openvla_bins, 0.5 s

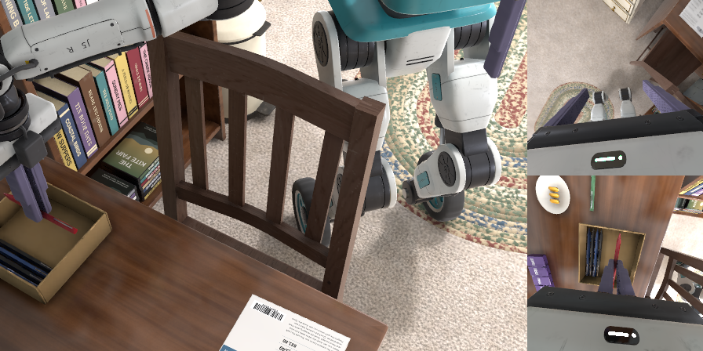R -328 48 920, -2 67 74, 50 -63 59, 8. L 357 -154 811, 1 64 77, -97 20 -15, 128. Camera 802, -1 -64 -77

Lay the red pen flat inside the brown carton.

129 145 150 128 128 128 1 128 128 128 128 128 128 255
